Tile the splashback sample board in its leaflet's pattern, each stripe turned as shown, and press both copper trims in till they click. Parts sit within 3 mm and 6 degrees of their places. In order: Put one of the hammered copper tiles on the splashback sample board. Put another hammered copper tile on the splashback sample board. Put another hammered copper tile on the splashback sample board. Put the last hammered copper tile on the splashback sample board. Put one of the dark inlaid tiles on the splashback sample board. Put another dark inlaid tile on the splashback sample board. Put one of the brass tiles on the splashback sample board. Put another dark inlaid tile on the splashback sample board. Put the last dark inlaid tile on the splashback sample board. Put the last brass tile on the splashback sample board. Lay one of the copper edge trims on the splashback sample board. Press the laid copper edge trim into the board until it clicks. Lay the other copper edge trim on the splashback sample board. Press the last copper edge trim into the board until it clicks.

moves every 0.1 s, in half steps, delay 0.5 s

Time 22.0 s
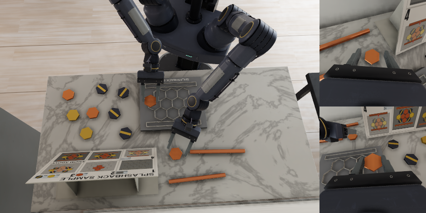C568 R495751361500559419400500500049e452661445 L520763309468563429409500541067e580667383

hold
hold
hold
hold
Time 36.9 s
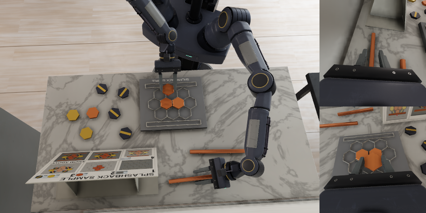C568 R513755376505564424400500494049e464656442 L538763282422562490487500599033e600715364

hold
hold
hold
R497500503
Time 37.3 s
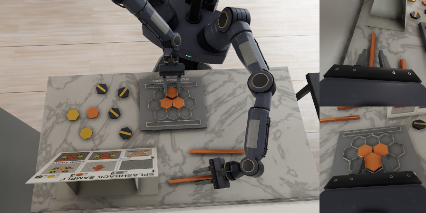C568 R516762376505564424400500494049e467663432 L538763282422562490487500599033e600715364

hold
R497500503
hold
R498498504
hold
R500504504
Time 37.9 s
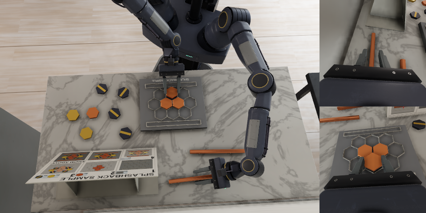C568 R516762376505564424400500494049e466663433 L538763282422562490487500599033e600715364

R500512504
R500514504
R500512504500502500500
R498510504
R499506502500500500510
R499504502500500500509
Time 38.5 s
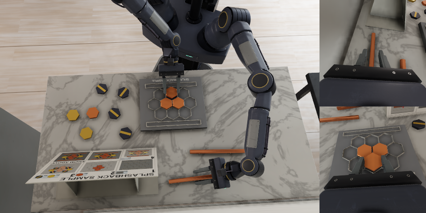C568 R516763376505564424400500494049e466663432 L538763282422562490487500599033e600715364

hold
hold
hold
hold
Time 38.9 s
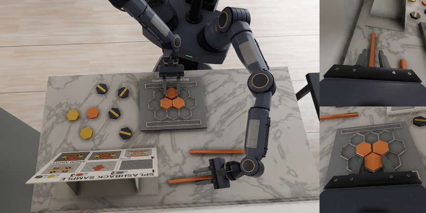C568 R516765377504564424400500495049e467666429 L538763282422562490487500599033e600715364

hold
hold
R499486502
R497472503500500500509
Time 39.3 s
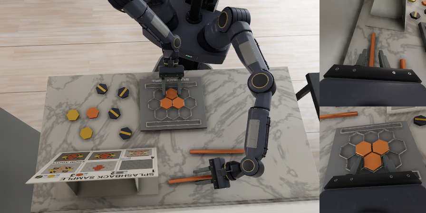C568 R516766376504564424400500495058e467666429 L538763282422562490487500599033e600715364

R487456501e495460546
R469448495503502499500
R440458488507506499500
R412474482511510500500
R398486478513512499500
R394492477515512500500
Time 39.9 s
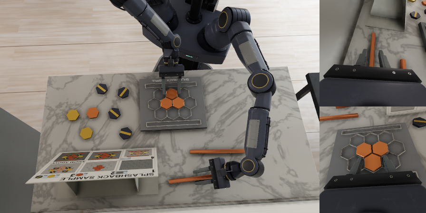C568 R516764376504564424400500495058e467664431 L538763282422562490487500599033e600715364

R398498478513512499500
R395500479513512499500
R393500479511512500500
R398498478508512501500
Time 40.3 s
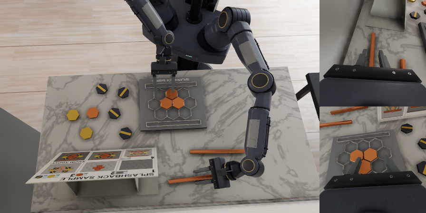C568 R504755374501568427400500499067e462655445 L538762282422562490487500599033e600715364

R397498480499514502500
R393498479490514502500
R394500481488512503500
R394498481485512504500
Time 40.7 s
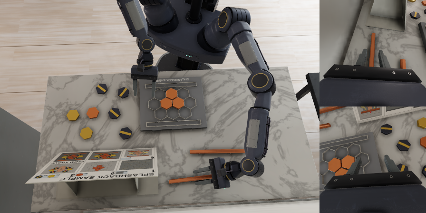C568 R482755368495575434400501508067e459652453 L538763282422562490487500599033e600715364

R396498482485512504500
R397502480486512502500
R410512482488510503500
R421522485490508502500
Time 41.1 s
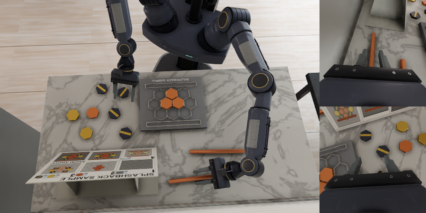C568 R460755363489575435401500517067e456653454 L538763282422562490487500599033e600715364

R448532490493506501500
R473536497
R493524501
R499506502497500501500
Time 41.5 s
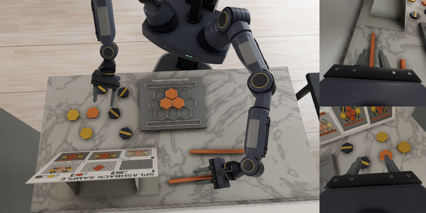C568 R440755359482569430403500524067e444660456 L538762282422562490487500599033e600715364

hold
hold
hold
hold
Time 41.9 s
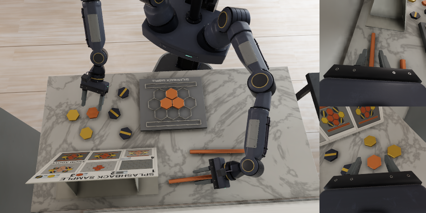C568 R425762356478565427404500530067e433669455 L538763282422562490487500599033e600715364

hold
R502500501
hold
R501498503
hold
R501498503
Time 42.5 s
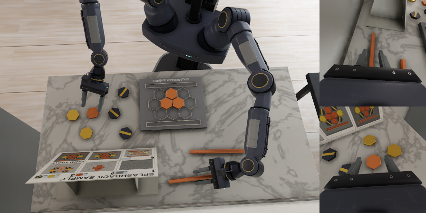C568 R425763356477564427404500530067e432671456 L538762282422562490487500599033e600715364

R499508497500502500500
R494524489
R490534487500502500500
R494532493500502500500
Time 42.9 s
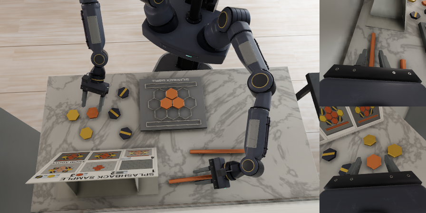C568 R425763356477564427404500530067e432671456 L538763282422562490487500599033e600715364

R498522499500502500474
R499512502
hold
R501500503
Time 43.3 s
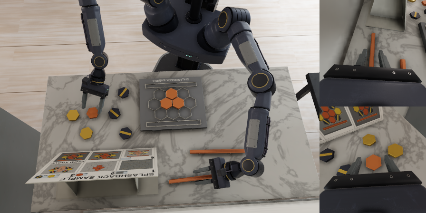C568 R425766354477564427405500530067e431673454 L538762282422562490487500599033e600715364

hold
hold
R501486503
R501470503500500500490
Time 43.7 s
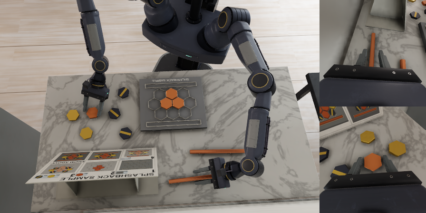C568 R424771353476564427405500532053e428678452 L538762282422562490487500599033e600715364

R505446502500498500500
R514430502500496500500
R544428500500492500500
R574438500500490500500
R598460500500488500500
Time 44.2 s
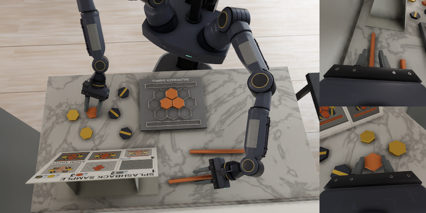C568 R424770353476564427405500531049e429678452 L538763282422562490487500599033e600715364

R607482500500488500500
R614494500500486500500
R611498501500486500500
R612498500500486500500
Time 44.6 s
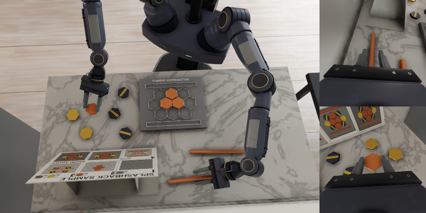C568 R426759353477564427404500530049e437666454 L538762282422562490487500599033e600715364

R614498500500486500500e530498467
R614500500498486499500e533500465
R614500500498488499500e534502463
R614498500500488500500e535504461
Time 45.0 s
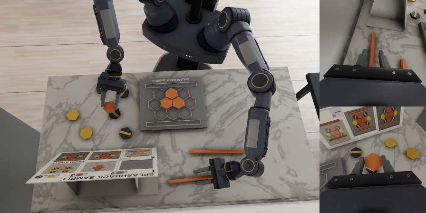C568 R451752353485564425402500520049e444661453 L538763282422562490487500599033e600715364

R611498501500486500500e538504460
R611500501500486500500e540508459
R611506501501486498500e544514456
R600518501501490498500
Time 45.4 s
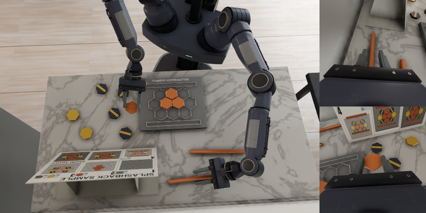C568 R475752353492564424400500510049e450661447 L538763282422562490487500599033e600715364

R585530501498492499500
R554542502
R523542504
R505528502
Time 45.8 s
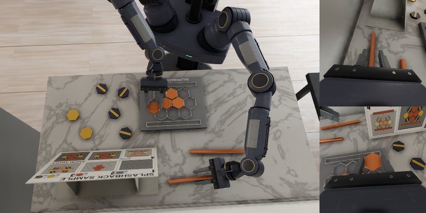C568 R499752353500564423400500500049e458661439 L538763282422562490487500599033e600715364

R499508502
hold
hold
hold
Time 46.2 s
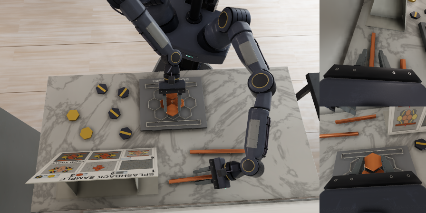C568 R517759352504564423400500494049e466667428 L538763282422562490487500599033e600715364

hold
R497498503
hold
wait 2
R501504503
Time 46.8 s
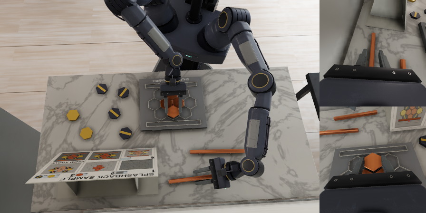C568 R517762352504564423400500494049e466670426 L538763282422562490487500599033e600715364

R501512503
R499514502
R498512504500500500500
R498508504
R498506504500500500510
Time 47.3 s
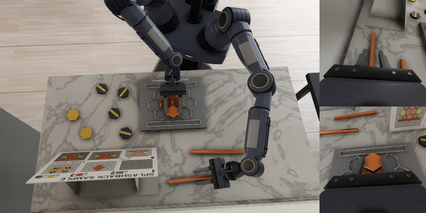C568 R517762352504564423400500494049e466670426 L538763282422562490487500599033e600715364

hold
hold
hold
hold
